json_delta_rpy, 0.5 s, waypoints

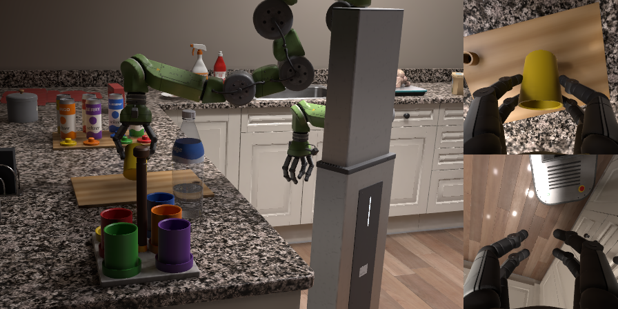R 247 -200 809, 0 0 -100, 12 99 0, 40, tips 18 -28 147, 18 28 146, -18 28 146, -18 -28 146. L 328 501 1006, -17 16 -97, 67 74 0, 55, tips 19 35 146, 18 -36 146, -18 -35 146, -18 35 146. Base. Camera -1019 1530 1471, 66 -71 -26, -73 -69 3

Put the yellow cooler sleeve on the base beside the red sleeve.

{"right": {"position": {"x": -0.1, "y": 0.0, "z": 0.0}, "rotation": {"roll": 0.0, "pitch": 0.1, "yaw": 0.0}, "grip": 0.32, "thumb": {"thumb_x": 0.0, "thumb_y": -0.2, "thumb_z": 0.0}, "index": {"index_x": 0.0, "index_y": 0.3, "index_z": 0.1}, "middle": {"middle_x": 0.0, "middle_y": 0.3, "middle_z": 0.1}, "ring": {"ring_x": 0.0, "ring_y": -0.3, "ring_z": 0.1}}, "left": {"position": {"x": -9.0, "y": 6.3, "z": 5.3}, "rotation": {"roll": -21.8, "pitch": -22.0, "yaw": -7.1}, "grip": 0.32, "thumb": {"thumb_x": -0.2, "thumb_y": -9.4, "thumb_z": -2.0}, "index": {"index_x": 0.0, "index_y": 14.7, "index_z": -3.1}, "middle": {"middle_x": 0.0, "middle_y": 15.6, "middle_z": -2.9}, "ring": {"ring_x": 0.0, "ring_y": -15.3, "ring_z": -2.7}}, "base": {"forward": 0.1, "left": 0.0, "turn_left": 0.0}}
